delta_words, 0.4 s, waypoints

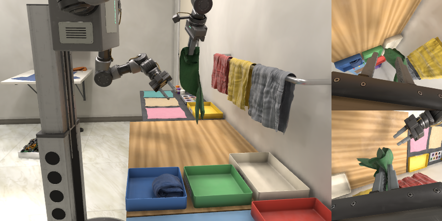R 105 83 1198, -13 90 41, -25 -43 87, 6. L 31 307 1364, 58 57 -58, 77 -62 14, 41. Base. Camera 537, 0 28 96, 100 -1 0

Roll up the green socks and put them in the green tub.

R right 4 away 4 ccw 12 tipright 6 close 2 L right 0 B500500500
